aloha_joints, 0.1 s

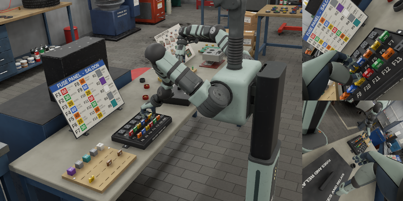R joints 124 40 11 45 4 -96 -125, 520 -426 196, 0 0 -100, -14 99 0, 81, tips 13 -10 103, 18 89 104, 3 90 105, -11 90 102. L joints 130 5 43 125 50 25 22, 466 76 82, 6 0 -100, -100 -3 -6, 17, tips 12 -24 104, 20 -54 105, 5 -54 105, -8 -35 51. Torso joints 720. Base. Camera -355 1321 920, 48 -75 -44, -86 -51 -6
[2.272, 0.090, 0.752, 2.180, 0.871, 0.429, 0.386, 0.22, 0.012, -0.024, 0.104, 0.020, -0.054, 0.105, 0.005, -0.054, 0.105, -0.008, -0.035, 0.051, 2.159, 0.697, 0.197, 0.788, 0.067, -1.670, -2.179, 1.00, 0.013, -0.010, 0.103, 0.018, 0.089, 0.104, 0.003, 0.090, 0.105, -0.011, 0.090, 0.102, 0.720, 0.000, 0.000, 0.000]

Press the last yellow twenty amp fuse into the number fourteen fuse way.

[2.292, 0.284, 0.664, 2.242, 0.804, 0.482, 0.199, 0.24, 0.012, -0.023, 0.104, 0.020, -0.055, 0.106, 0.005, -0.055, 0.106, -0.008, -0.034, 0.055, 2.160, 0.698, 0.196, 0.789, 0.067, -1.671, -2.180, 1.00, 0.013, -0.010, 0.103, 0.018, 0.089, 0.104, 0.003, 0.090, 0.105, -0.011, 0.090, 0.102, 0.720, 0.000, 0.000, 0.000]
